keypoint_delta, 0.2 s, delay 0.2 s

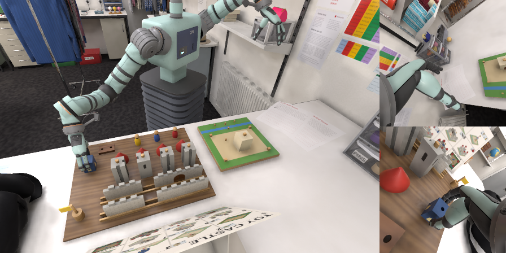R -362 565 445, 0 100 0, 32 0 -95, 49, tips 13 8 104, 18 70 105, 4 70 105. L 321 212 801, 0 100 0, -82 0 58, 81, tips 13 10 103, 18 -89 104, 3 -90 105. Base. Camera 1567, 2 65 76, 100 -4 0

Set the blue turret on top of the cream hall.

R500505501504501486495500513t500507500i500492500m500492500 L500500500500500500500500500 B500500500
